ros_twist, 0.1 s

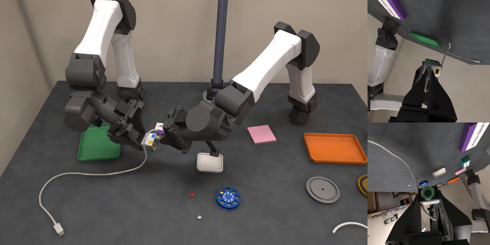R 335 -215 125, 5 77 -63, -96 22 20, 44. L 341 -142 136, -27 -89 -37, 95 -20 -22, 9. Camera 918 -33 725, -74 -7 -67, -9 100 0

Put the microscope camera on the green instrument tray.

right_twist: {linear: {x: 0.007, y: -0.007, z: -0.004}, angular: {x: -0.03, y: -0.11, z: 0.08}}
right_gripper: {position: 0.034}
left_twist: {linear: {x: 0.000, y: -0.009, z: -0.015}, angular: {x: -0.05, y: 0.05, z: 0.08}}
left_gripper: {position: 0.000}
